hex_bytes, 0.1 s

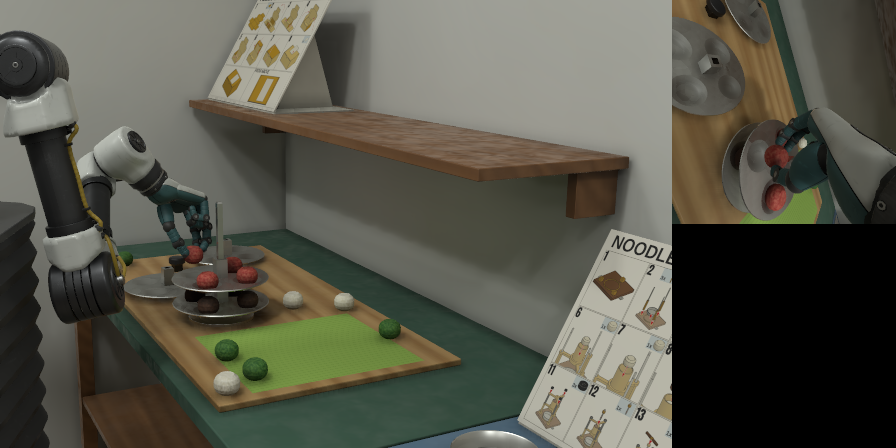R -264 400 1589, 32 92 -21, 54 0 84, 26, tips 14 25 124, 24 66 125, 6 66 125, -10 42 57, -22 41 52. Base. Camera 540, 0 22 98, 100 -1 0

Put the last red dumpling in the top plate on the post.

8247FB84F800800800E1A800800800800800800800800800800800800800800800800800800
